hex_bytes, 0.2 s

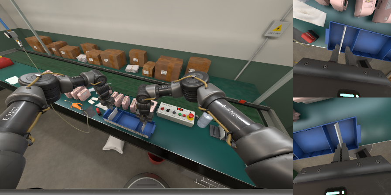R -13 633 362, 0 100 0, 93 0 -37, 2. L -288 612 480, 0 100 1, 92 0 -38, 20. Base. Head 0 46. Camera 746, 0 72 70, 100 0 0

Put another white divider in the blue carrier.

7FA80180E800800800FFF800800800800800800D23800800800800800
